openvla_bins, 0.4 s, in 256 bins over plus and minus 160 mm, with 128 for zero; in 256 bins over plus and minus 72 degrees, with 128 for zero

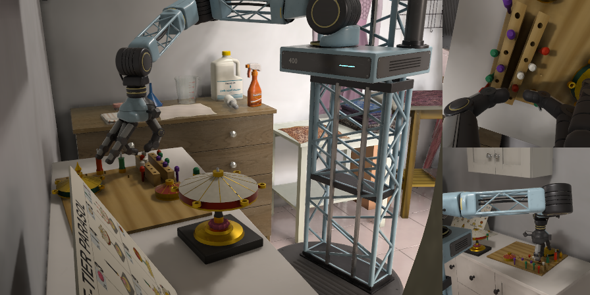R -248 14 1344, 2 95 30, -73 22 -65, 23, tips 0 -24 158, 30 125 157, 0 22 160, -30 125 157. Base. Camera 1283, -2 -95 -30

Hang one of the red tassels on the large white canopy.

129 133 129 128 128 128 39 128 128 128 128 128 128 128 128 128 128 128 128 128 128 128
